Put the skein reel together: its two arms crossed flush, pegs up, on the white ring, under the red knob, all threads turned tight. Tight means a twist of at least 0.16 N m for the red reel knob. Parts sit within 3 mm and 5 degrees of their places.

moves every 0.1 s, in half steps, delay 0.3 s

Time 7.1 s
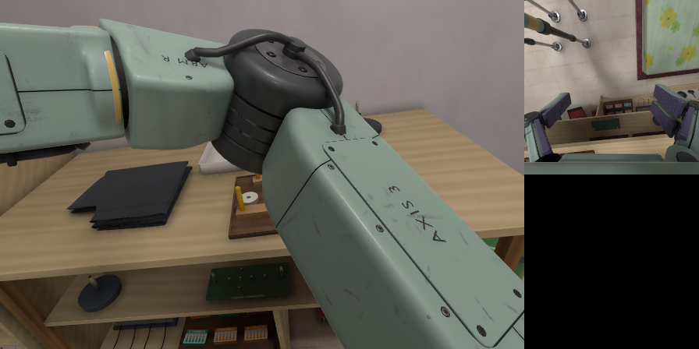C530 R428555264500600500401500515120e499518313

hold
B503499500
B510497500
B520494500
B531491500
B541487500
B549485500
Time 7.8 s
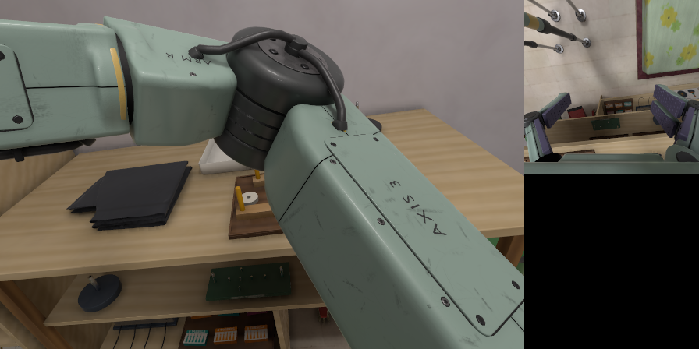C530 R429555266500600500401500515120e500518314

B557483500
B561482499
B566479499
B569478499
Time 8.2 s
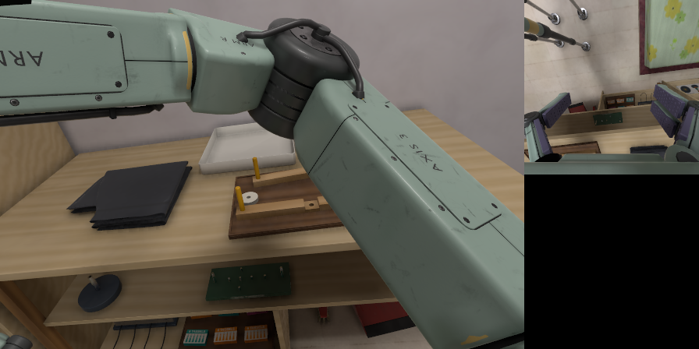C530 R437555282500600500401500515120e507518329

B569479500
B567480500
B564481500
B559482500
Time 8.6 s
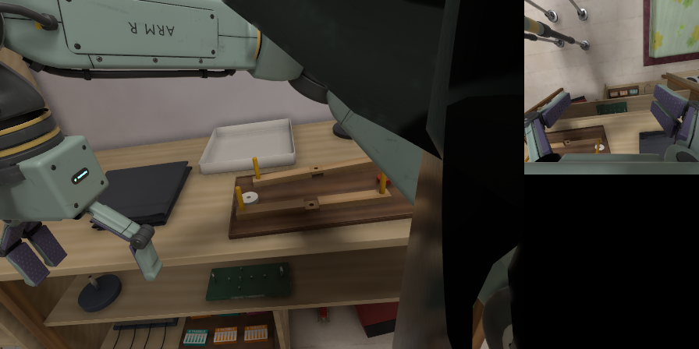C530 R450555308500600500401500516120e520518354

B554483500
B548485500
B540488499
B530491499
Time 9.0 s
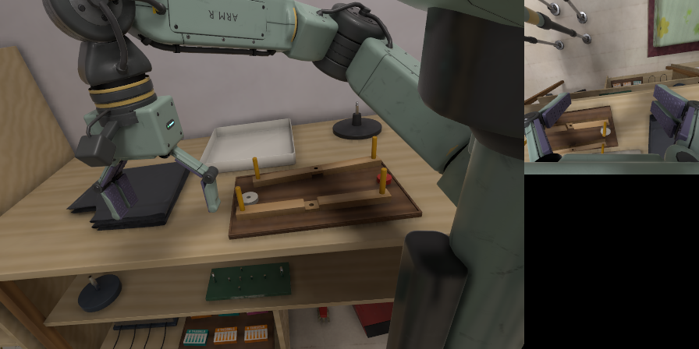C530 R461555333500600500401500516120e532518379

B520494500
hold
hold
hold
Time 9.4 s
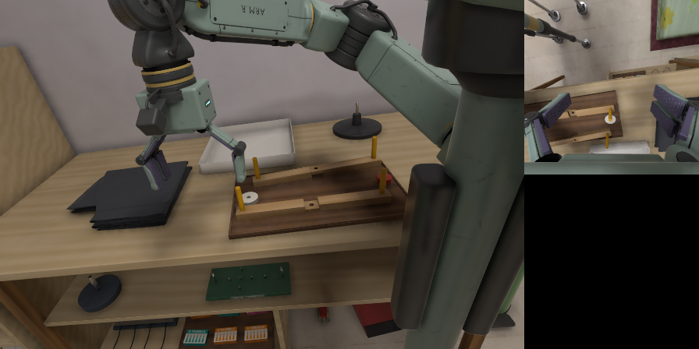C530 R468555348500600500401500516120e540518395

hold
hold
hold
hold
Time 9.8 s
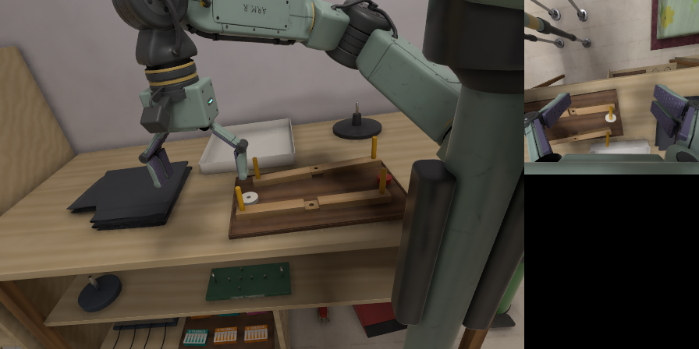C530 R469555348500600500401500516120e541518397

R505512526500504500460
R508524552500510500460
R513538579500514500460
R514542587500516500460
R516548594500518500462
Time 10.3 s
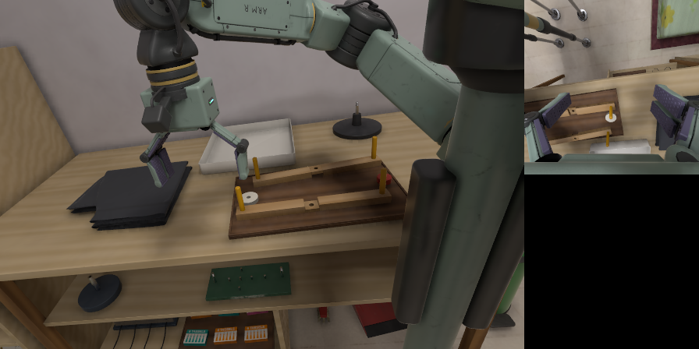C530 R469555350500600500401500516119e542519398

R514548594500518500500
R514550594500518500500
R515550592502518501500
R515554590502518501500
